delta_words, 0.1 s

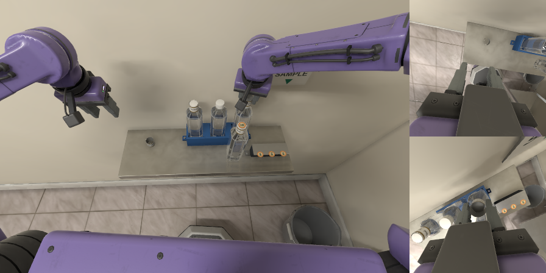R 142 456 428, 9 95 31, 96 0 -28, 33. L -275 404 328, 0 98 21, 100 0 3, 44. Base. Head 3 59. Camera 706, 0 85 52, 100 0 0

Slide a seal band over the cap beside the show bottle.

R down 12 tipnear 4 tipleft 1 close 3 L right 0 B500500500 E500500
